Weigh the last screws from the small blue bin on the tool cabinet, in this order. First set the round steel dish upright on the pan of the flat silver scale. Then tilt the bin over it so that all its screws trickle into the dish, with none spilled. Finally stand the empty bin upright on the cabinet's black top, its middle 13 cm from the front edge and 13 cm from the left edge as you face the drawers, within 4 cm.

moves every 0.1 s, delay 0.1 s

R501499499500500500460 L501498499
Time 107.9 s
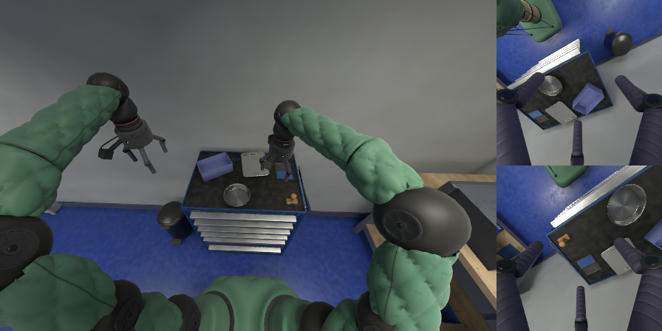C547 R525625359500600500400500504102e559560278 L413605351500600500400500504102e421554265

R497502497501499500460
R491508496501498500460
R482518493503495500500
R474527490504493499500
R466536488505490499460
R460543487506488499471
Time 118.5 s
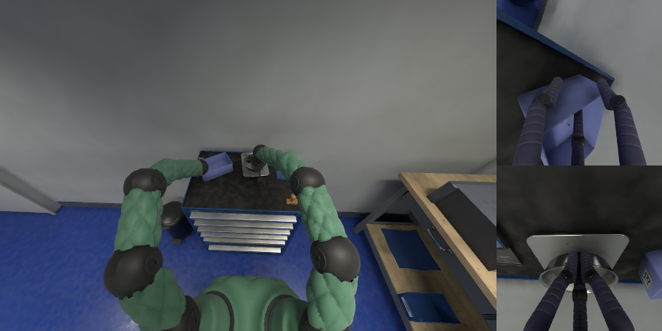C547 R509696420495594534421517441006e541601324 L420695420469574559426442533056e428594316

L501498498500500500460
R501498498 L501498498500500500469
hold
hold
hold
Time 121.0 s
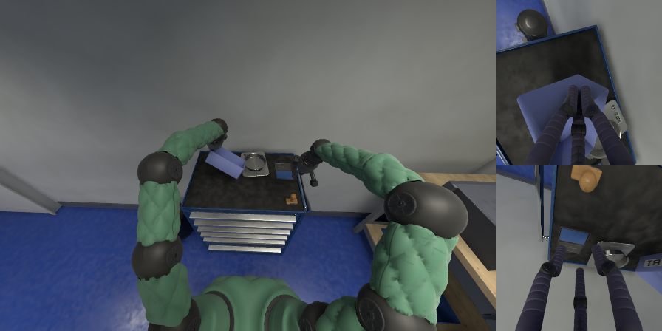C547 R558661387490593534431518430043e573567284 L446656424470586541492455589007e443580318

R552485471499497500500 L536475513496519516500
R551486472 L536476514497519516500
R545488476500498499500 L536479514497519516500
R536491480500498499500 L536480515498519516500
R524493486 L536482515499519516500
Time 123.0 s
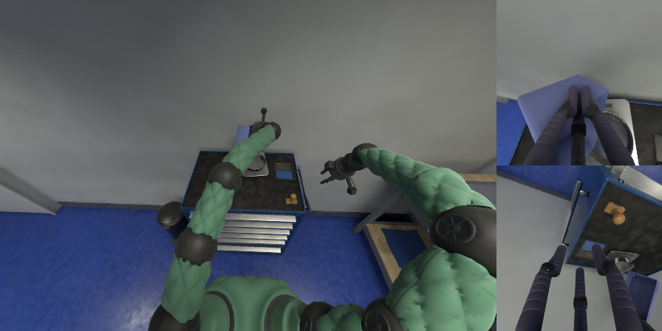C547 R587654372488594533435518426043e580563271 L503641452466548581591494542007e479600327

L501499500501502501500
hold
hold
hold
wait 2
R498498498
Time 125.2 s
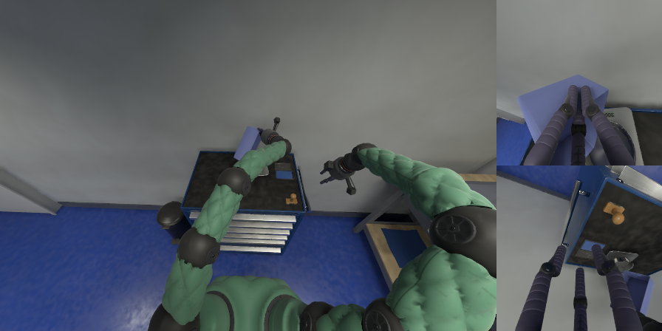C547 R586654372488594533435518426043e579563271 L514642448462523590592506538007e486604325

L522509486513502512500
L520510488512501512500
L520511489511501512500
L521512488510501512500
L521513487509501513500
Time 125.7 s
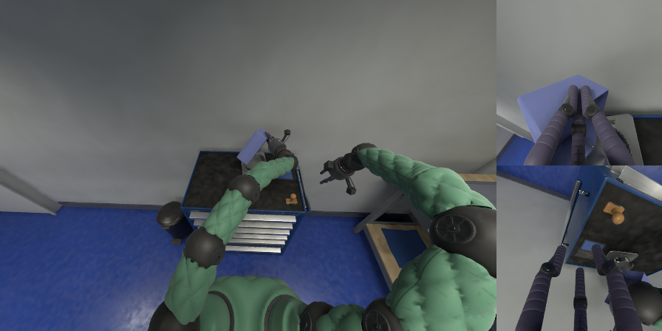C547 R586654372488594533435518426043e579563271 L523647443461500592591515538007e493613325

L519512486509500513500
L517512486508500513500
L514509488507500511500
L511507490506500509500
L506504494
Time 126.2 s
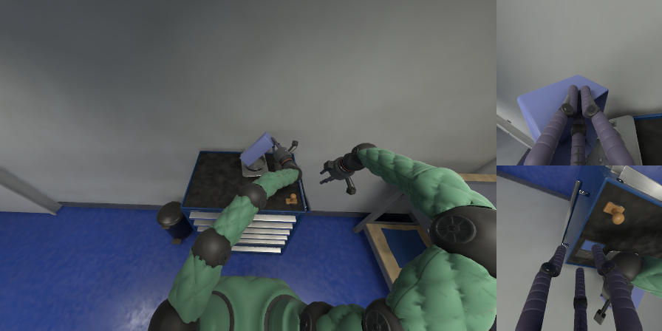C547 R586654372488594533435518426043e579563271 L531652438464483592588526540007e499624325

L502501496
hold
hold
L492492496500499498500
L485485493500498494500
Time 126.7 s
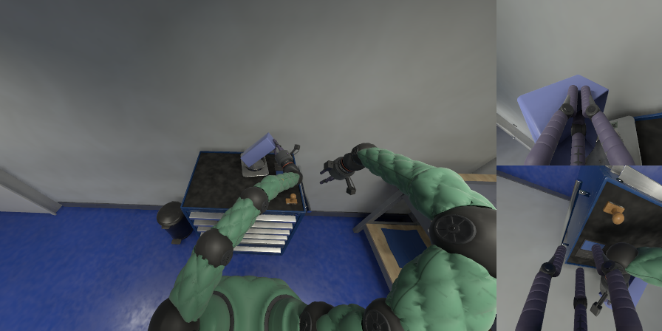C547 R586654372488594533435518426043e579563271 L533654437464478591587529541007e501627325

L474476489500497489500
L465471485499496484500
L457468482499495480500
L451467480499494477500
L447469478499494476500
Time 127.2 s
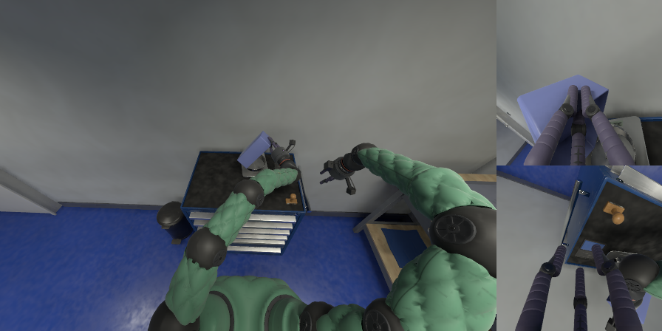C547 R586654372488594533435517426043e579563271 L524646433459485590589515544007e495613323

L444473478499494475500
L443479478499493475500e464448489
L442484478499493475500e463455487
L442489478499493475500e462458487
L442492479499493475500e460463484
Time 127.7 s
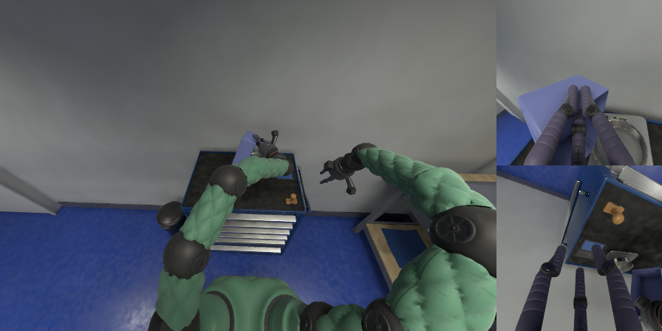C547 R586653372488594533435517426043e579563271 L503637425450501586585486550007e481591318

L443497479498493475500e460468483
L443501479498493475500
L444505480498494475500
L444507480499494475500
L445511481499494475500
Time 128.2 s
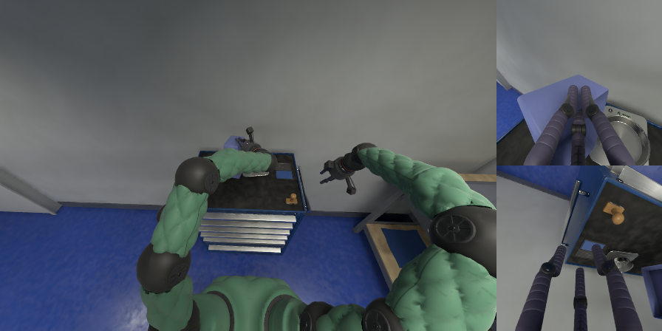C547 R586653372488594533435517426043e580563271 L481636417446521582571460557007e465577311

L446514481499493475500
L448517481499494475500
L449520482498494475500
L450522482498494475500
L451524483498494475500
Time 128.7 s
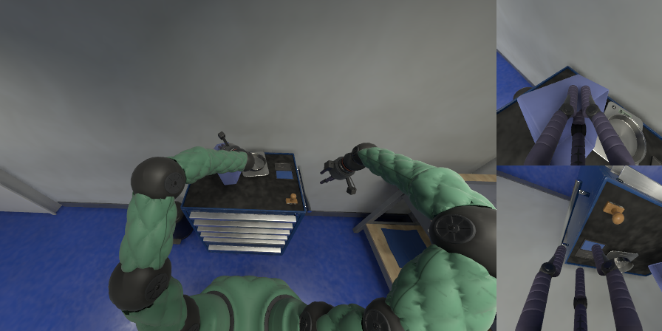C547 R586653372488594533435517426043e580563271 L461642411451540577549439563007e449570303

L453526484499494475500
L455528484499494475500
L457529485499494475500
L459530485499494475500
L461531486499494475500
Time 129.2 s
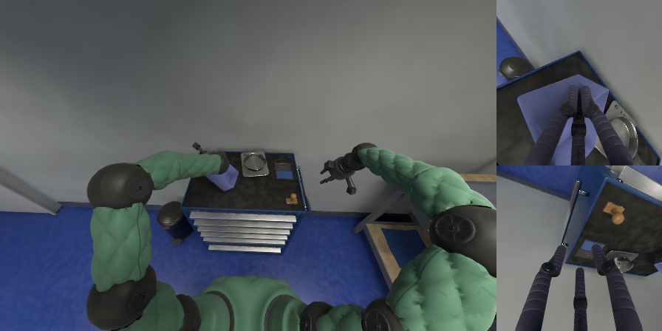C547 R586653372488594533435517426043e580563271 L443653405461556573521428566007e435568296

L463532487498494475500
L465534488498494475500
L467533489499494475500
L470534489499494475500
L473534489499494475500
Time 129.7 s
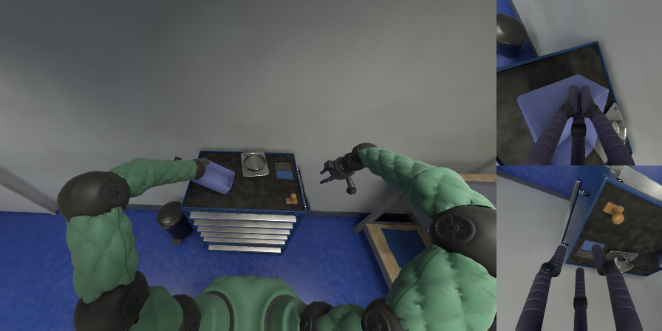C547 R586653372488594533435518426043e580563271 L428667400477568569490427568007e425569292

L476533490499494475500
L478533491499494476500
L480533492499495478500
L482533493499496481500
L485533494499497487500
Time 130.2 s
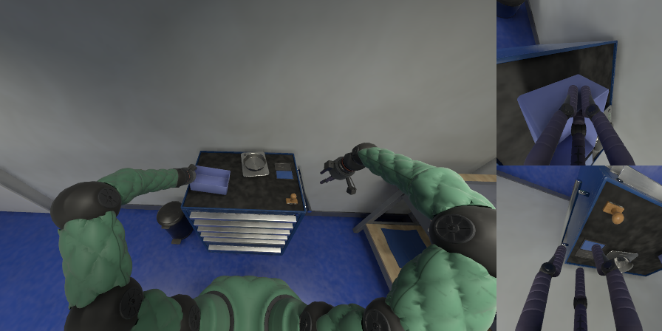C547 R586653372488594533435518426043e580563271 L419681397496574567461437567007e417577291

L488531494
L493526496
L496519497
L498511498
hold
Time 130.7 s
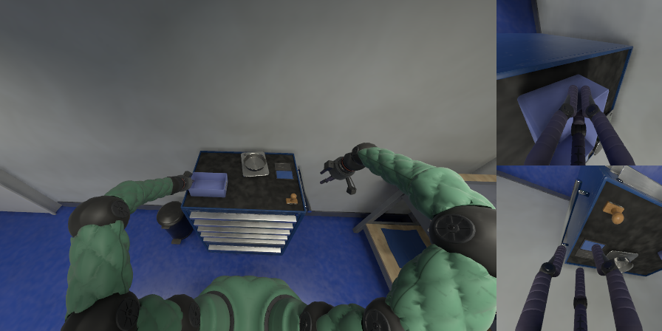C547 R586653372488594533435518426043e580563271 L415692396502574567453442566007e417588290

hold
L500500498
hold
hold
L500500498500500500536
hold
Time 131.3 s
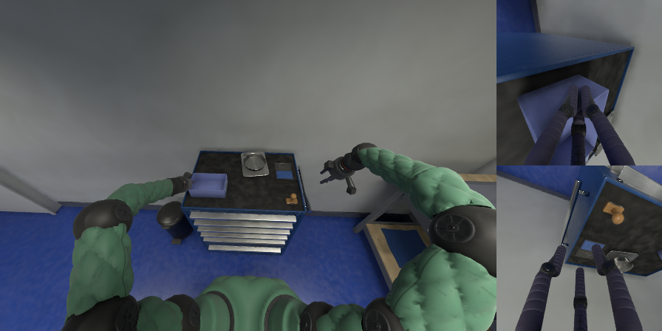C547 R586653372488594533435518426043e580563271 L414694396503574567452442566007e417590290

hold
hold
hold
L500499499
hold
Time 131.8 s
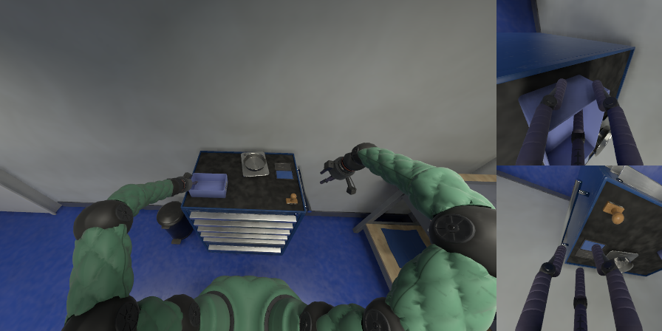C547 R586653372488594533435518426043e580563271 L414694396503574567452442566043e417591289

hold
L500494497
L499486494
L498473489
R500498498 L497462483
L494452475
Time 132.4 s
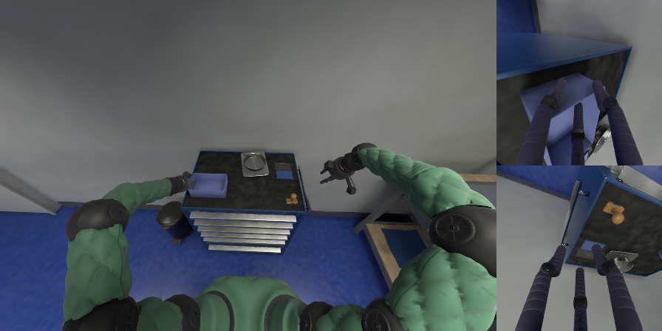C547 R586653372488594533435518426043e580563271 L414690394503574567452442566043e417588288

L491446467
L488446462
L486452460
L487462463
L488472470
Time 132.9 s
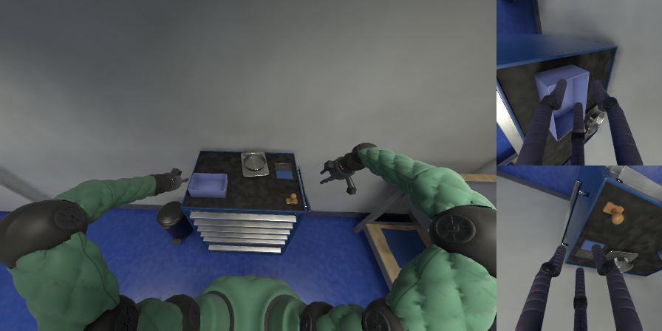C547 R586653372488594533435518426043e580563271 L410670382502574568452441566043e415569276

L492482479
L495490488
hold
L499498497
hold
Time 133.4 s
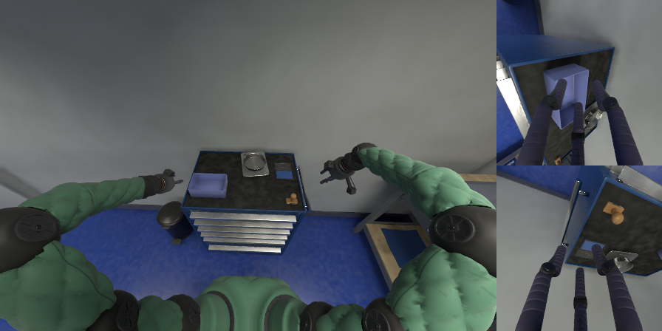C547 R586653372488594533435518426043e580563272 L407664375503574567452442566043e414561269

L500499498
hold
hold
hold
hold
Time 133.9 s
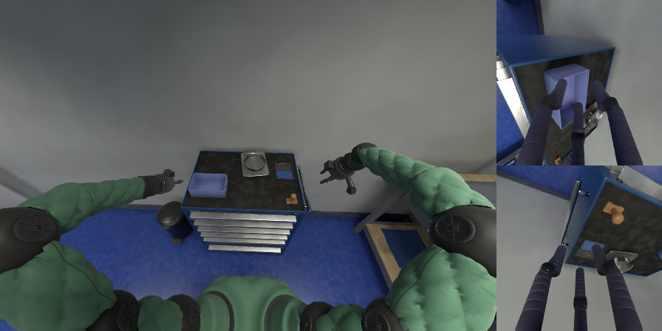C547 R586653372488594533435518426043e580563271 L407664375503574567452442566043e414561269

hold
hold
hold
hold
hold
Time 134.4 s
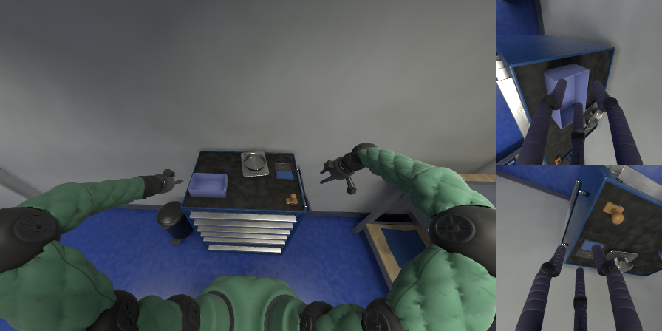C547 R586653372488594533435518426043e580563271 L407664375503574567452442566043e414561269

done
